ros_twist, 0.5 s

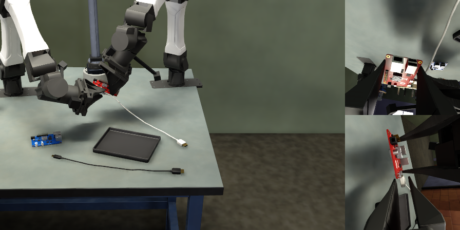R 315 -10 958, -18 92 -34, 10 36 93, 20. L 280 38 953, -15 -59 -80, 98 -20 -3, 55. Camera 1568 -91 1586, -84 21 -49, 22 97 5

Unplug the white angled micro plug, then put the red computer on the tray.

right_twist: {linear: {x: 0.000, y: 0.001, z: 0.000}, angular: {x: -0.01, y: 0.00, z: -0.01}}
right_gripper: {position: 0.000}
left_twist: {linear: {x: -0.003, y: 0.002, z: -0.001}, angular: {x: 0.00, y: 0.01, z: 0.00}}
left_gripper: {position: 0.045}
